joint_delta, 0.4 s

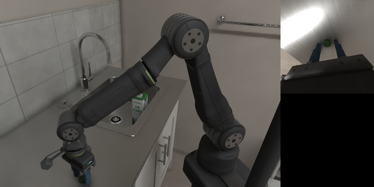R joints -84 34 88 0 59 140, 79 529 188, 0 0 -100, 83 55 0, 45. Camera -414 509 783, 80 -32 -50, -36 -93 0

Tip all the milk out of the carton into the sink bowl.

R542409558538474466555
